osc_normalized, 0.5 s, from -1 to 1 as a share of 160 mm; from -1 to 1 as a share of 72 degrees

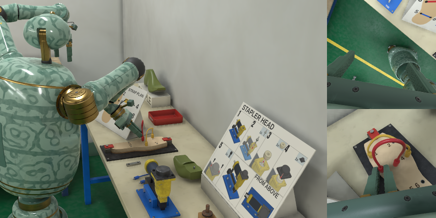R 500 -40 56, 49 -51 -71, -72 -70 0, 11. L 404 428 332, 0 0 -100, 0 -100 0, 110. Base. Camera -658 -1495 861, 62 70 -35, 75 -66 1

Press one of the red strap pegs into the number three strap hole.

[-0.001, -0.001, -0.079, 0.000, 0.000, 0.000, 1.00, 0.000, 0.000, 0.000, 0.000, 0.000, 0.000, -1.00, 0.000, 0.000, 0.000]
